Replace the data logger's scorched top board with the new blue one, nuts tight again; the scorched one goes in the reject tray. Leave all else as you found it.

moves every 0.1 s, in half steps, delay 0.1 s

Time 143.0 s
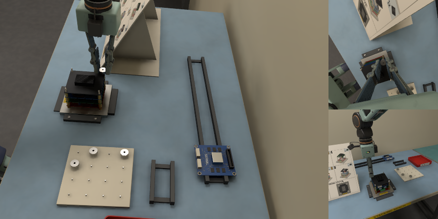C547 R470642421500600500600500498018e397540384

R500494500500392500500
R502494501500392500500
R502494501500392500500
R502494501500392500500
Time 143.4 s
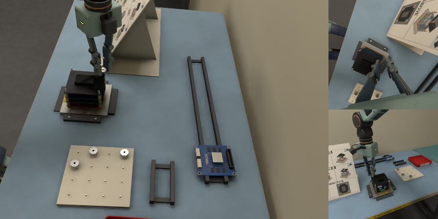C547 R470642421500600500568500574018e398541381

R500496500500394500500
R500502500500408500500
R500502500500426500500
R500500500500456500500
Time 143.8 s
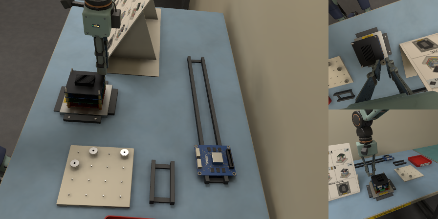C547 R470641421500600500497500600018e400541378

R500500500
hold
hold
R500486500
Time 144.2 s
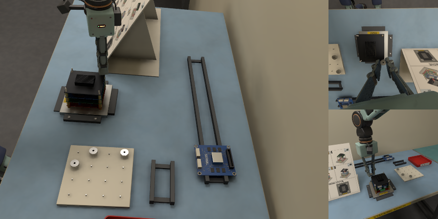C547 R470641421500600500478500598018e400542377

R501472496500504500500
R502468474500520500500
R508472448500538500500
R511482420502556501500
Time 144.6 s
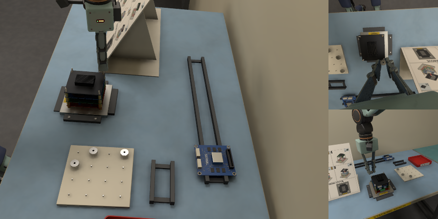C547 R470637419500600500484500599018e398541377

R514496404502570501500
R516500398500574500500
R516500398497574500500
R514500397497576500500
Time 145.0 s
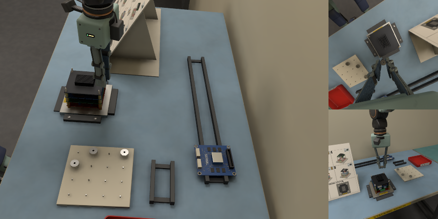C547 R473635399500600501533499594018e393539373

R514500397497574500500
R515500395500576500500
R516504398500576500500
R515514403498580499500
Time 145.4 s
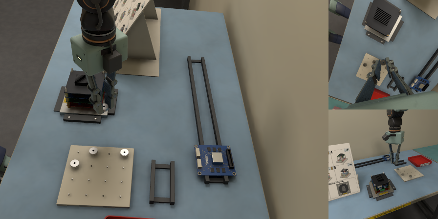C547 R476635376500600501580500560018e393539370

R511528410497580500500
R510552432497552500500
R506568459498518499500
R503560480
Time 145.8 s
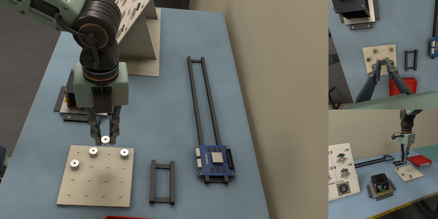C547 R479641357500600500599500512018e397541365

R499536494500500500500
R499516502
R500508503
hold
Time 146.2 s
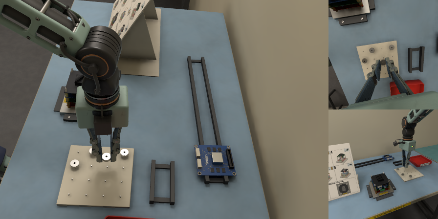C547 R479650354500600500600500510018e401543364

hold
R500500500
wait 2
R499520502
R499536502
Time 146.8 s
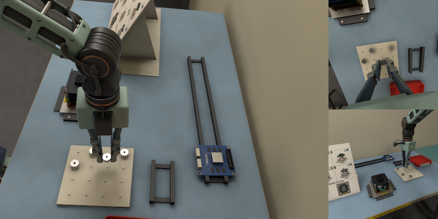C547 R480651354500600500599500510018e401543364

R500536500
R500524500
R500518500
R500514500
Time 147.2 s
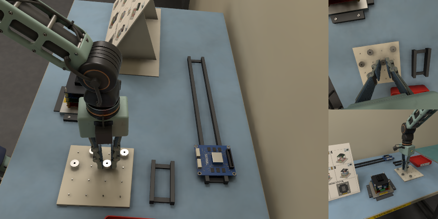C547 R479658355500600500599500510018e404545363

R500506500
R500502500
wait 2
R500502500500500500510
hold
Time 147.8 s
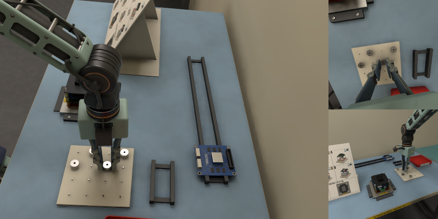C547 R479659355500600500599500510018e404545363

hold
hold
R500494500
R500482500
